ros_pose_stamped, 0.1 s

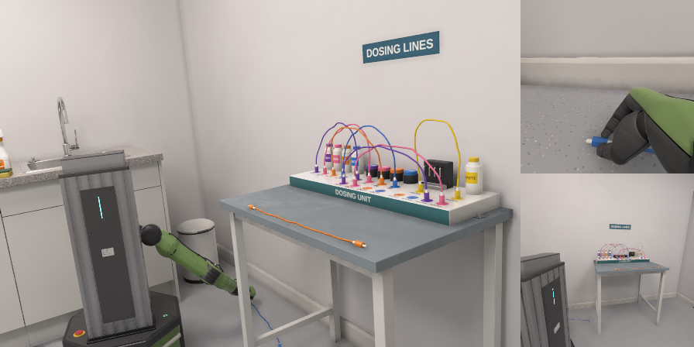R 363 -635 32, 58 11 -80, 20 -98 2, 3, tips 15 33 125, 17 56 126, 7 45 63, -10 43 56. Base. Camera -1952 -230 1220, 95 -23 -19, -25 -96 -9
pose: {position: {x: 0.3632, y: -0.6348, z: 0.0317}, orientation: {x: -0.945, y: -0.098, z: -0.312, w: 0.024}}
gripper: {position: 0.0028}
thumb: {thumb_x: 0.0146, thumb_y: 0.0326, thumb_z: 0.1245}
index: {index_x: 0.0165, index_y: 0.0563, index_z: 0.1258}
middle: {middle_x: 0.0066, middle_y: 0.0445, middle_z: 0.0634}
ring: {ring_x: -0.0104, ring_y: 0.0425, ring_z: 0.0560}
base: {forward: 0.0000, left: 0.0000, turn_left: 0.000}

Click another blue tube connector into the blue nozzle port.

pose: {position: {x: 0.3632, y: -0.6348, z: 0.0535}, orientation: {x: -0.945, y: -0.098, z: -0.312, w: 0.024}}
gripper: {position: 0.0000}
thumb: {thumb_x: 0.0167, thumb_y: 0.0417, thumb_z: 0.1225}
index: {index_x: 0.0173, index_y: 0.0485, index_z: 0.1234}
middle: {middle_x: 0.0066, middle_y: 0.0447, middle_z: 0.0633}
ring: {ring_x: -0.0104, ring_y: 0.0426, ring_z: 0.0556}
